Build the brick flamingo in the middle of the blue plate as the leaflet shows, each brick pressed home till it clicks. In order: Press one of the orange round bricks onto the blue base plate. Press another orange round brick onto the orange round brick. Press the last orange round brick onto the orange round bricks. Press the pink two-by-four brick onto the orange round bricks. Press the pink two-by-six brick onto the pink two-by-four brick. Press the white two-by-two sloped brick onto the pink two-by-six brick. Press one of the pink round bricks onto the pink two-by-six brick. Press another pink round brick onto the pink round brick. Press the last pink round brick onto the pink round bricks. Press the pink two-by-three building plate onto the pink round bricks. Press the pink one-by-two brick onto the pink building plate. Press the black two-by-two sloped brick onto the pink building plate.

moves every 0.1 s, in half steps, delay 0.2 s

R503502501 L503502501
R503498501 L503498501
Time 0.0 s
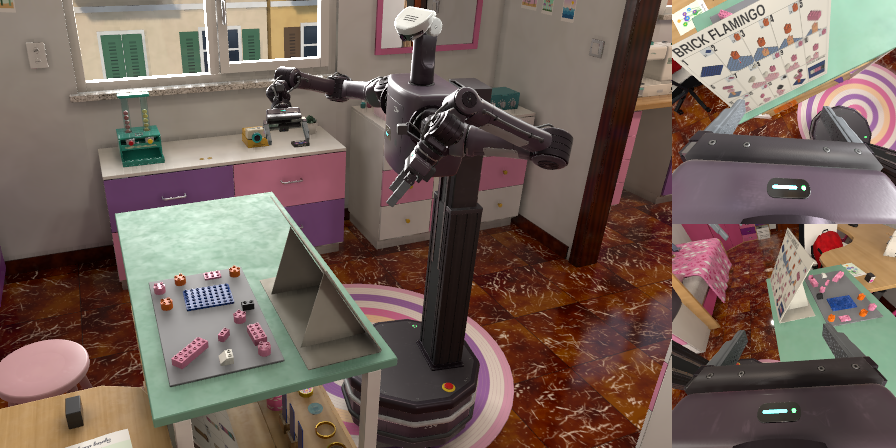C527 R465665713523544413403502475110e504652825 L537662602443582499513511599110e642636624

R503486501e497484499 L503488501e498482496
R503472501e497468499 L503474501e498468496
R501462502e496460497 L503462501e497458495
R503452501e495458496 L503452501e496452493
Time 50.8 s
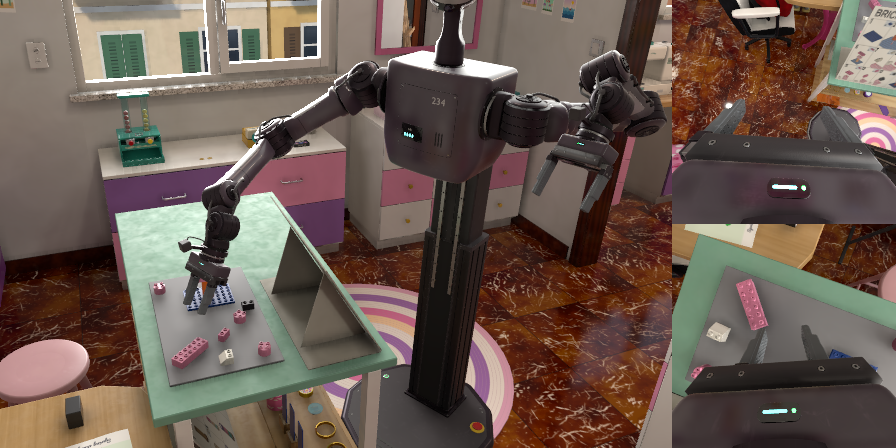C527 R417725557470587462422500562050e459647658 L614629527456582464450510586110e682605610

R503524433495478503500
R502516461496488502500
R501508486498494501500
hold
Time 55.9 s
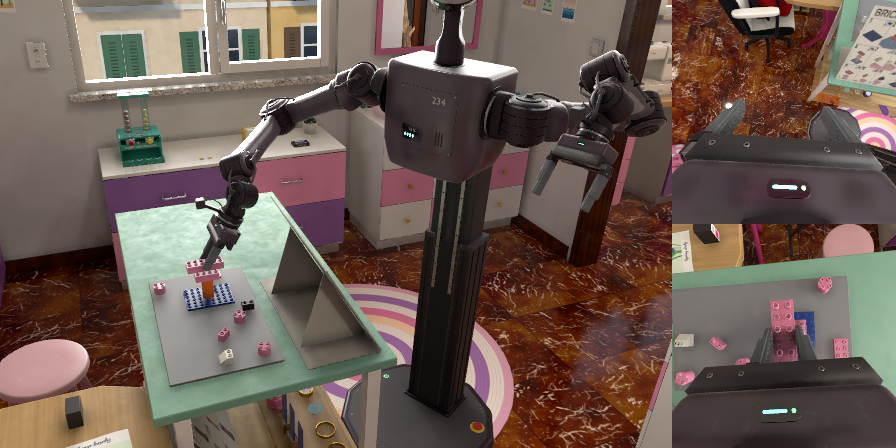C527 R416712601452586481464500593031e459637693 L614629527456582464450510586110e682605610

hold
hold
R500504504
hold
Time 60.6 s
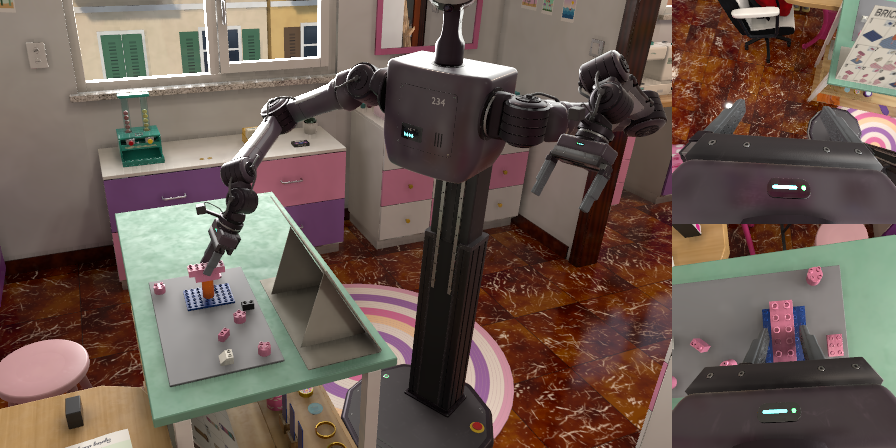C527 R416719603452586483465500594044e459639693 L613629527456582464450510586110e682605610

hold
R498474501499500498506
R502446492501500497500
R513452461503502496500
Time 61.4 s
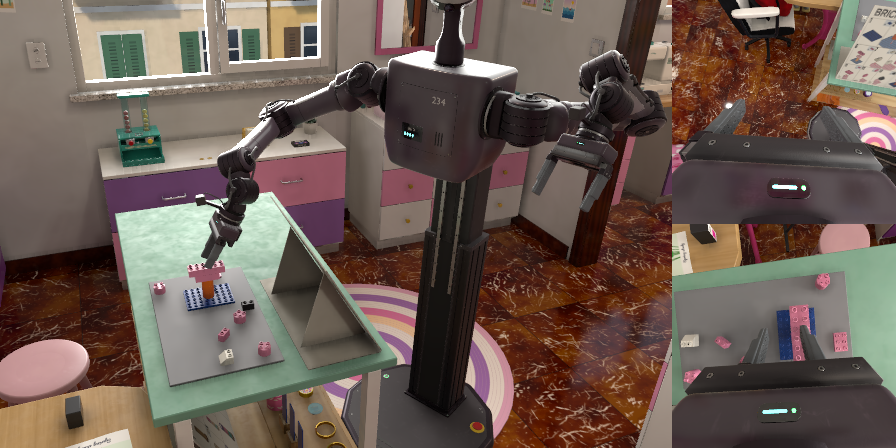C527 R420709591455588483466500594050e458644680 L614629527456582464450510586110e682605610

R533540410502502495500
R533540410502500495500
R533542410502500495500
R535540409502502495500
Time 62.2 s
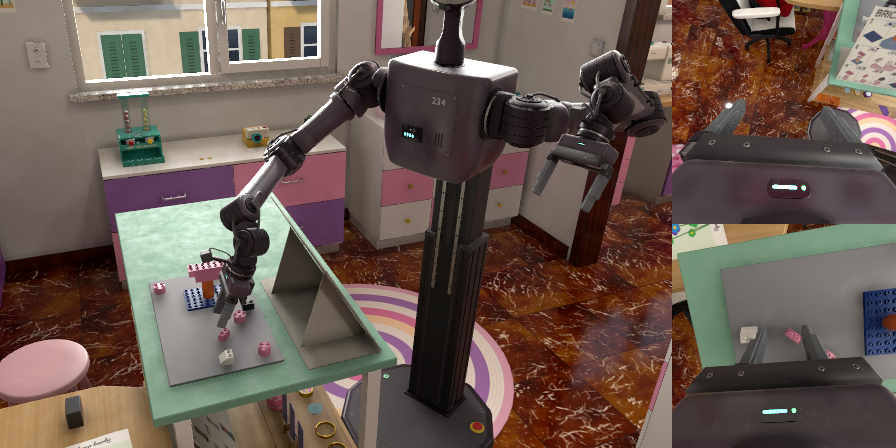C527 R435726548462592488468499595050e469651636 L614629526456582464450510586110e682605610

R514514467
R506508490
hold
hold
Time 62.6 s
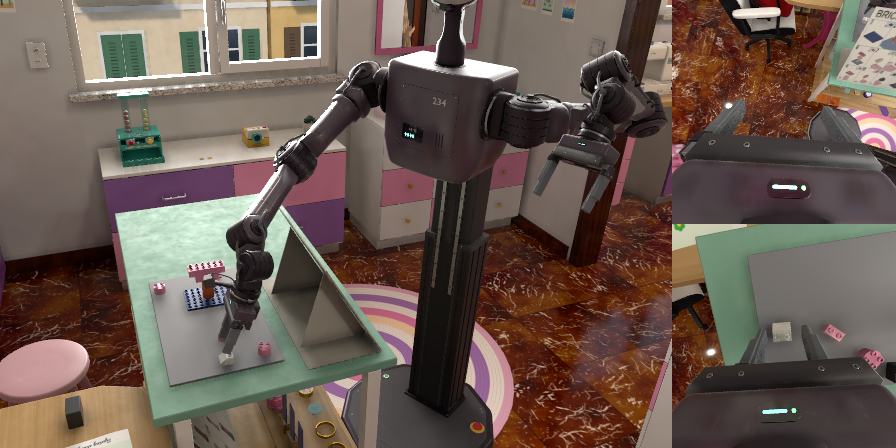C527 R439731536465593489468499595050e475648624 L614629526456582464449510586110e682605610

hold
R501520506
R501538506
R504540507
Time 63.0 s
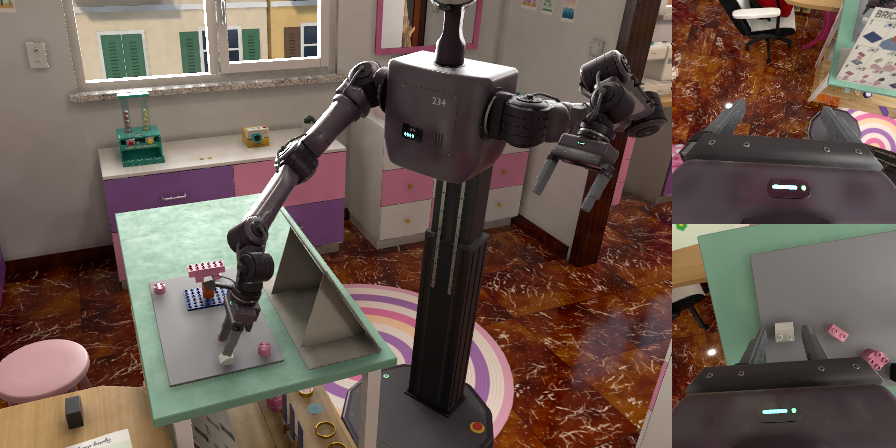C527 R439731536465593488468500595050e476648624 L614628527456582464449510586110e682605610

R504530507
R502516508
R502504508
hold
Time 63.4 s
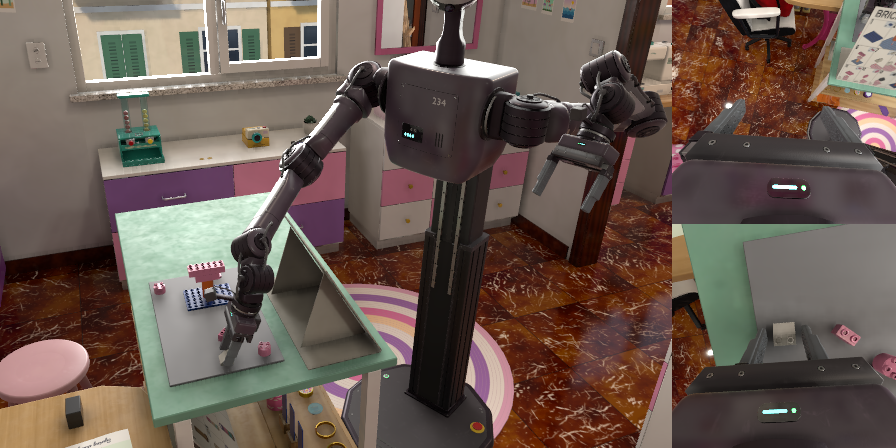C527 R439740537465593489468499595050e479649621 L614629526456582464449510586110e682605610

R502498508498500501470
hold
hold
hold
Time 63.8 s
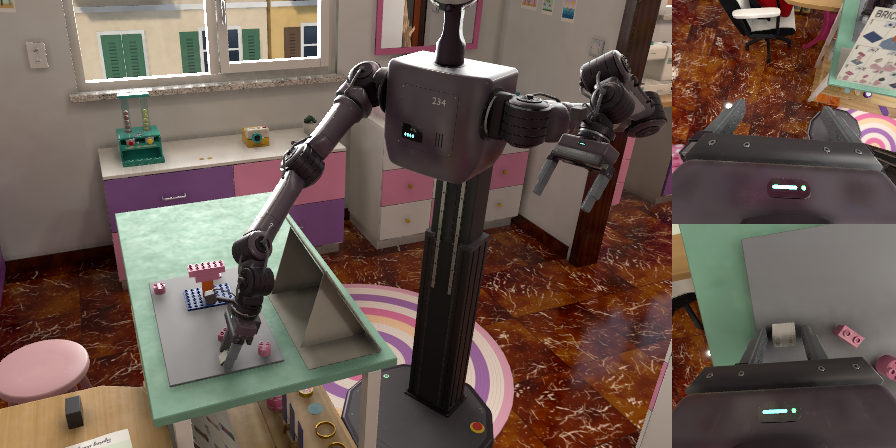C527 R439740536464593488468500595050e479649621 L614628526456582464449510586110e682605610

hold
hold
hold
hold
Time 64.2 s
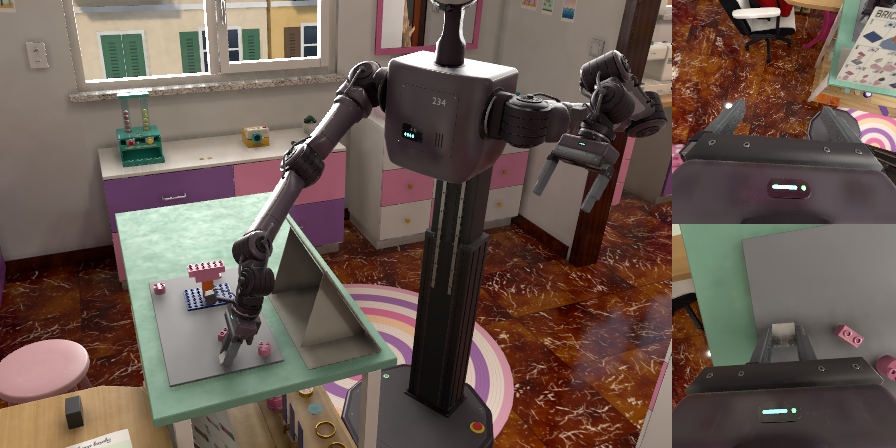C527 R439740537464593488468500595031e479649621 L614629526456582464449510586110e682605610

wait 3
R504496507
R506494506
hold
hold
R502498508499500498500
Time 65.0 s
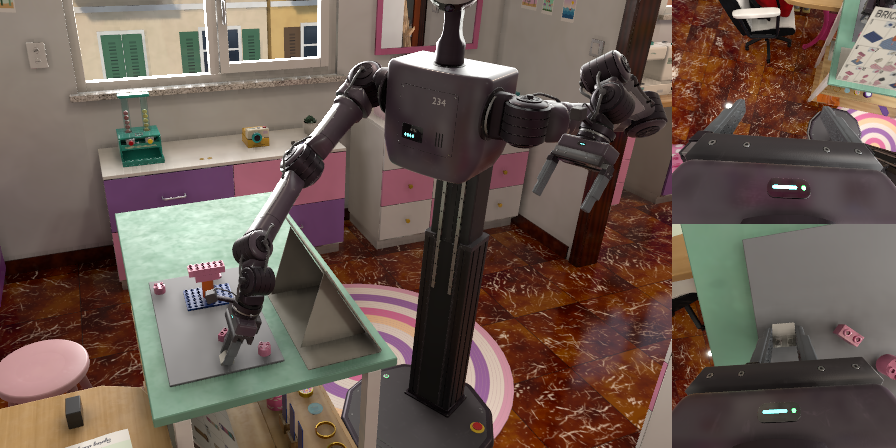C527 R440740536464593488468500595031e479649621 L614629526456582464449510586110e682605610

hold
R501492506
R502470508
R499444512
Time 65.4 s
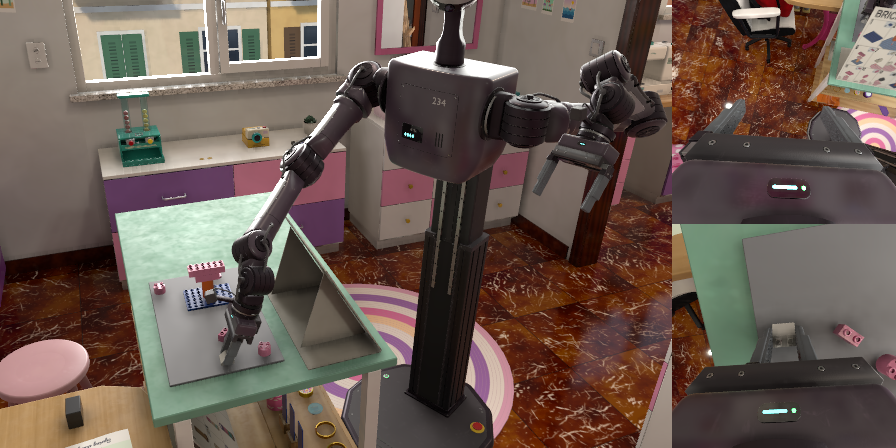C527 R439739536465593488468500595031e479649621 L614629526456582464449510586110e682605610

R489432531
R476430553
R466442573
R461460584502498499500
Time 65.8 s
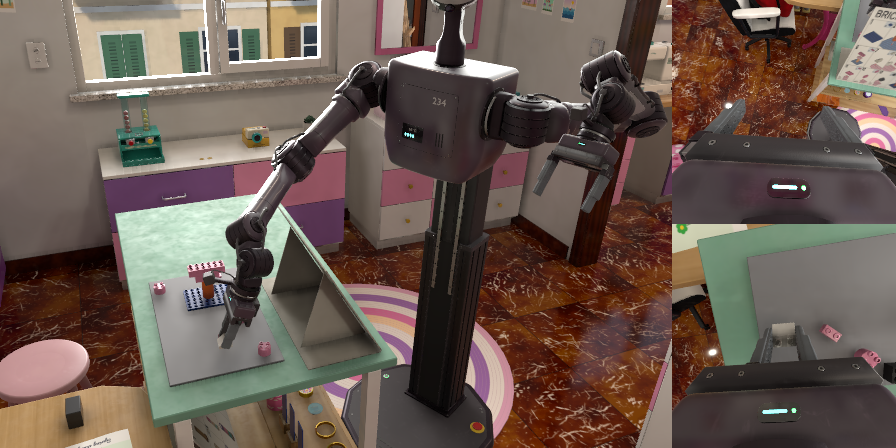C527 R437725542464593487468500595031e470649632 L614629526456582464449510586110e682605610

R458472591
R457478593
R457478593499500498500
R457478593
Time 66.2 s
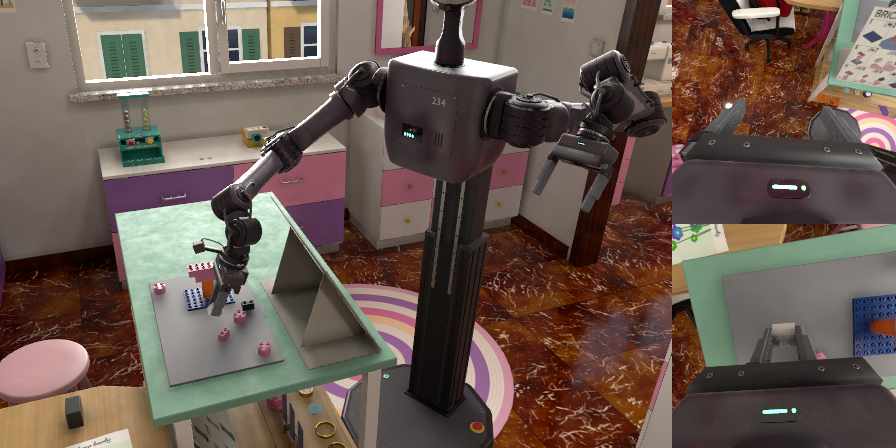C527 R428717560464593488467500594031e462649649 L614629527456582464450510586110e682605610

R457480593e489494547
R457480593502498499500e492492545
R459482592
R458482591
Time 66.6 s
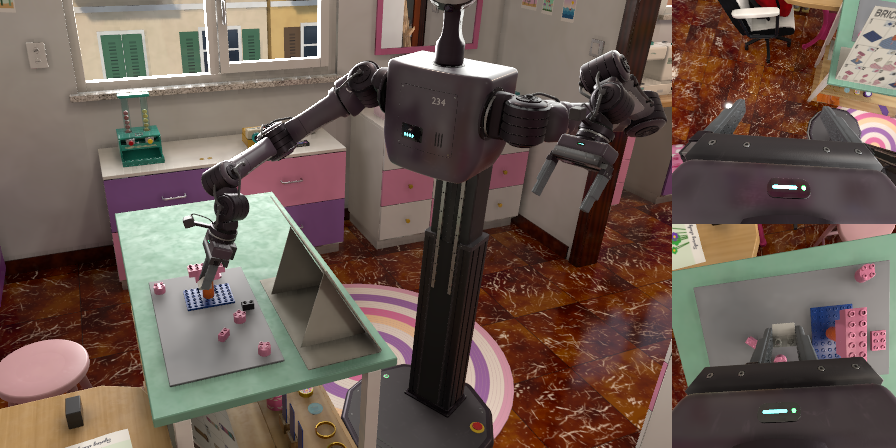C527 R418712580465593487466500594031e459647667 L614629527456582464450510586110e682605610

R462488582
R469494569
R480504547
R490512524
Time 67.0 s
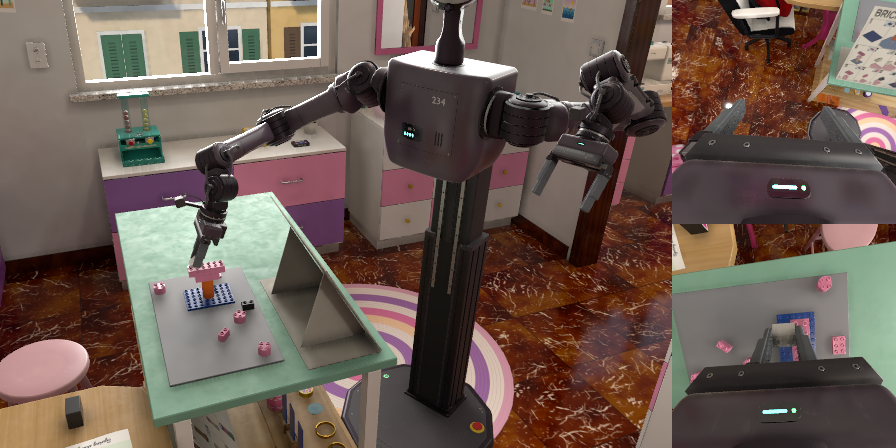C527 R410708597465593487466500594031e457642681 L614629527456582464450510586110e682605610

R497512511
R498508505
hold
R500504504
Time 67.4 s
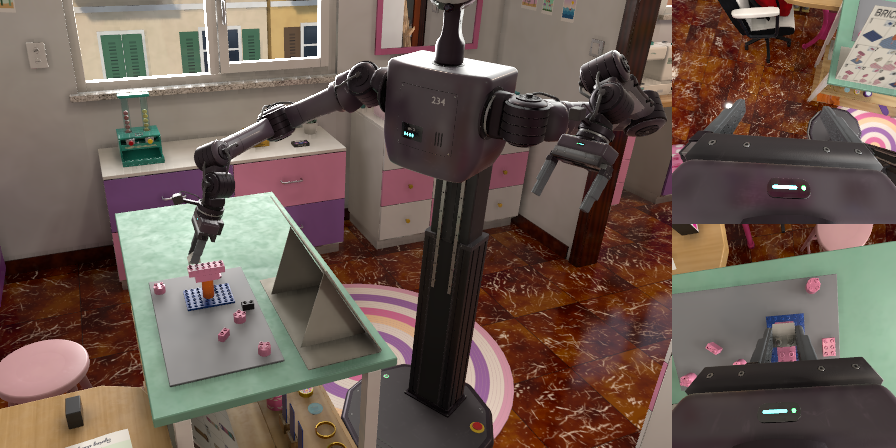C527 R409709600465593487466500594031e457641683 L614629527456582464450510586110e682605610

hold
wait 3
R500506504
R498506505
R498506505
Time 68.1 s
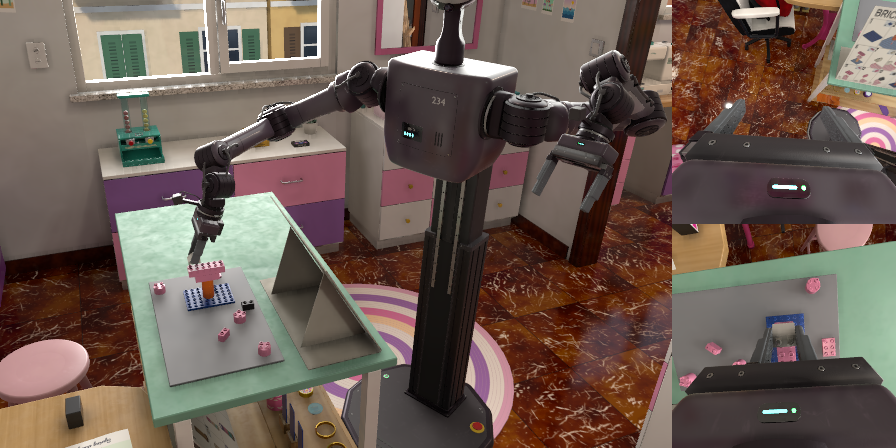C527 R409709600465593487466500594031e457641683 L614629527456582464450510586110e682605610

hold
hold
R500512504499500498500
R499520503
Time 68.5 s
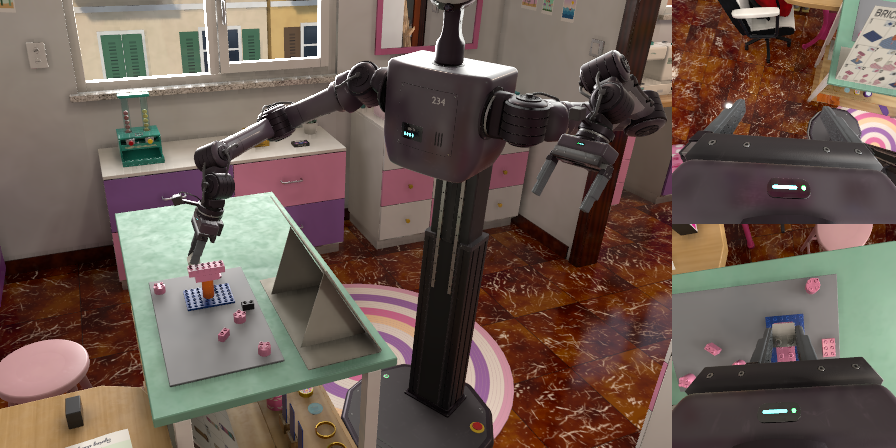C527 R409710600465593487466500594031e457641683 L614629527456582464450510586110e682605610

R499518503
R499512503
hold
hold
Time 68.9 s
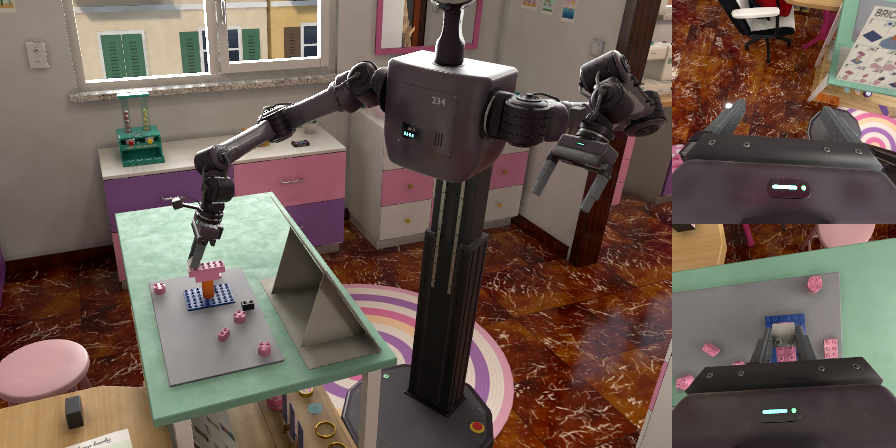C527 R408713600466593487466500594031e458642683 L614629527456582464450510586110e682605610

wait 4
R500508504
R500510504
R500512504502500499500
R501512506501500497500
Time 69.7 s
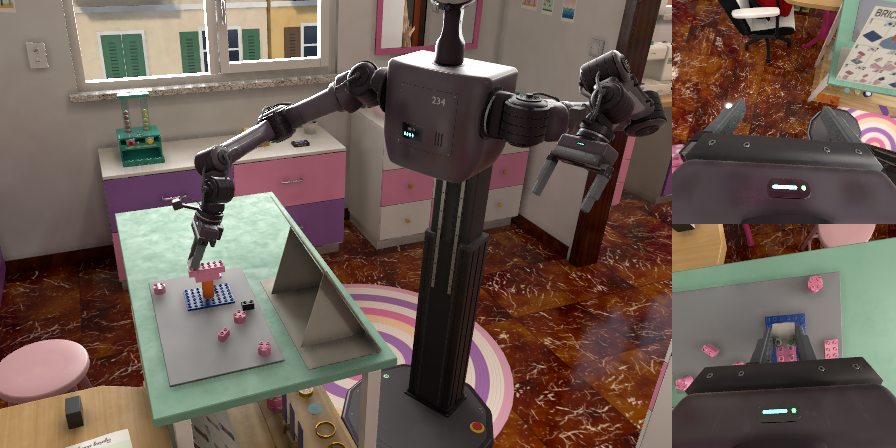C527 R409713600466593487466500594031e458642683 L614629527456582464450510586110e682605610

R504516507
R505518509503498496500
R506522508
R506522508502500495500
